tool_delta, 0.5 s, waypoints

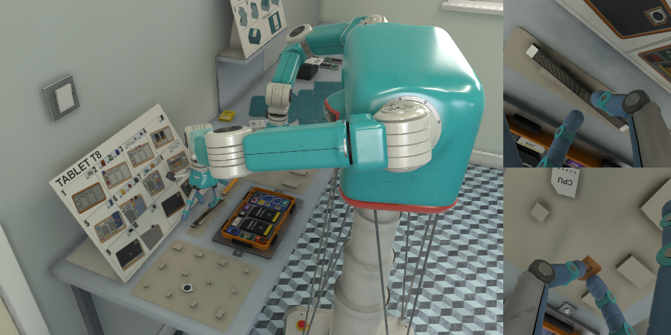R 71 776 1182, 0 100 0, 88 0 -48, 6, tips 0 -11 122, 83 0 119, 0 8 121, -84 0 118. L -139 795 972, 1 100 0, -84 1 54, 15, tips 0 14 123, 96 0 109, 0 -14 123, -95 0 110. Base. Camera 837, -1 57 82, 100 1 0

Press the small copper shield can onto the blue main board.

R452525499500501612494t500507496i494500503m500492495r507500503 L500500500500500500500t500500500i500500500m500500500r498500498
